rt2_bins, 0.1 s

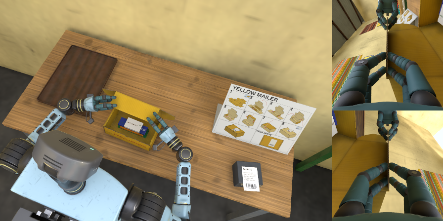R 469 -98 1017, 44 88 16, -36 1 93, 0, tips 19 -5 131, 19 8 131, -19 9 131, -19 -5 130. L 471 94 1017, 43 -89 17, 36 0 -93, 0, tips 18 5 131, 19 -8 132, -19 -9 131, -19 5 130. Base. Camera -51 -244 2085, 47 8 -88, 36 -93 10

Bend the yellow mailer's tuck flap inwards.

0 130 128 135 129 157 129 255 128 128 128 128 128 128 128 128 128 128 128 128 130 128 135 128 158 128 255 128 128 128 128 128 128 128 128 128 128 128 128 128 128 128
